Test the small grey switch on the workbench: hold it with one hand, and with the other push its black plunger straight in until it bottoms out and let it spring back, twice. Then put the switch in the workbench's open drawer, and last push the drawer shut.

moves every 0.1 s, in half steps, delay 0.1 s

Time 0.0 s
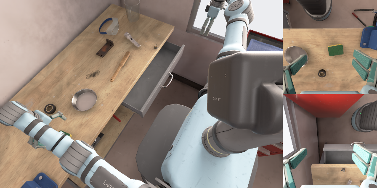C563 R594661446500600500449500414120e591596387 L402661291500600500449500414120e451622262

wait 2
R502504496498506501500
R502510492498514504500
R501518487496522505500
R499526484496530508500e529522489
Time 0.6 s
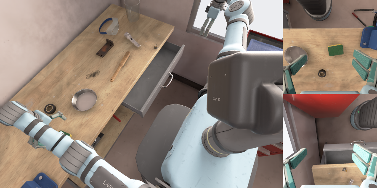C563 R594663445498600499442498419120e592597386 L402661291500600500449500414120e451622262

R490534482496536508500e534532489
R474540484495540511500e529540489
R455542485494542512500e519548492
R433544491495544513500e507554493
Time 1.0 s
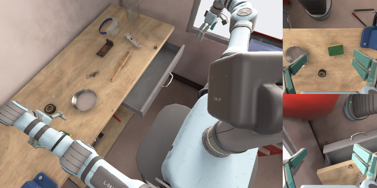C563 R591670442491600497423491436120e597603384 L402661291500600500449500414120e451622262

R411544498496546512500e493566497
R395544503500546510500
R379542508502544506500
R363530517507544503500
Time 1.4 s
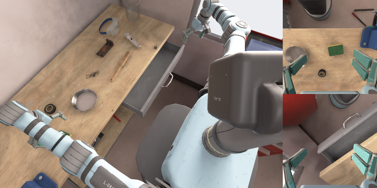C563 R568680442483599500406484468120e593620384 L402661291500600500449500414120e451622262

R346508524514544500500
R353488527520542498500
R371476524525538497500
R387466520526534499500
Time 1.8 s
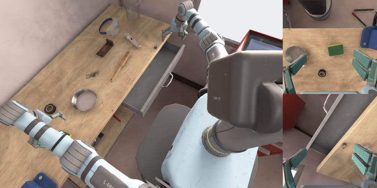C563 R538679448488598517401488497120e572632385 L402661291500600500449499414120e451622262

R411462513524528500500
R431462509520524501500
R449468507518520502500 L502498499
R469478504511512502500
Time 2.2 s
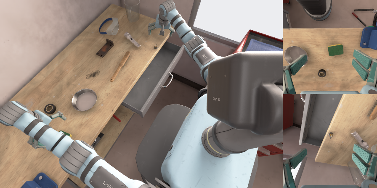C563 R522671450493594533402488514120e559635384 L402661291500600500449500414120e451622262

R485490503506504501500
hold
hold
hold
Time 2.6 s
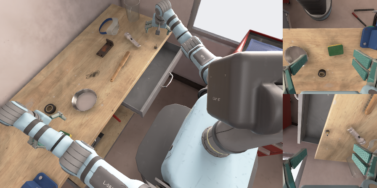C563 R520670451494593536402487516120e557635383 L402661291500600500449500414120e451622262

hold
R501504497 L502504499
R499518498e502520499 L500518500e500520500
R500534500e500538500 L500536500e500536500
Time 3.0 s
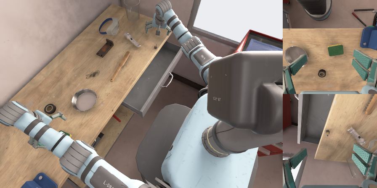C563 R520671450493593536402487516120e557636383 L402662291500600500449500414120e451624262

R500550500e500550500 L500550500e500550500
R500552500e502550499 L500552500e502550499
R500550500e502546499 L500550500e502548499
R500546500e500544500 L502546499e500546500
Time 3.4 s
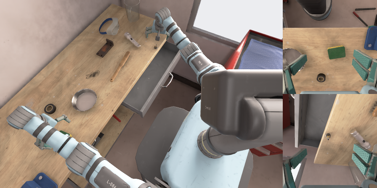C563 R520681450494593536402487516120e557644383 L402672291500600500449500414120e451632262

R499540498e500544500 L501542497e500542500
R499536498e500542500 L499538498e500540500
R500526500e499538503 L500526500e498534501
R501514502 L500512500
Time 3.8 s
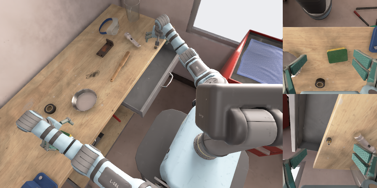C563 R520690450493593536402487516120e557654383 L402681291500600500449500414120e451641262

R502502499
hold
hold
hold
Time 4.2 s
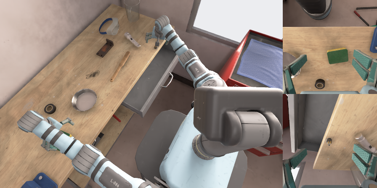C563 R520691450493593536402487516120e557656383 L402682291500600500449500414120e451643262

R499508503500500500460
R500518507500500500460
R501532512500500500460
R500542514500500500460
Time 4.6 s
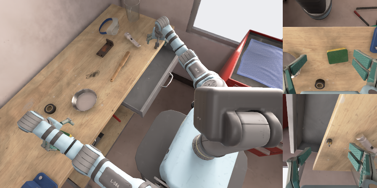C563 R520693451493593536402487516094e557656383 L402682291500600500449500414120e451643262

R499544516500500500460
R499540516503500501475
R498532511
R498524508
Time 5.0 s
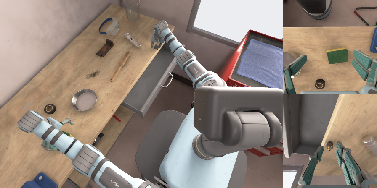C563 R520703455493593536402487516038e554657382 L402682291500600500449500414120e451643262

R500514507
R501508504500500500500
hold
R500502500
